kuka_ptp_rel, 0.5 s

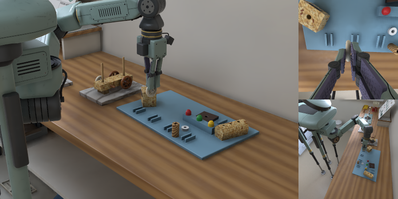R joints -64 106 67 118 64 102 -62, 608 9 134, 0 0 -100, 4 -100 0, 9. Torso joints 618. Base. Camera -169 -967 632, 56 72 -41, 79 -62 1

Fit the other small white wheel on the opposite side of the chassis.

PTP_REL {A1 -14.60, A2 0.91, A3 2.27, A4 -4.59, A5 1.11, A6 -0.31, A7 17.78}
GRIP(8.1)
SET_torso({t1 -1.2})
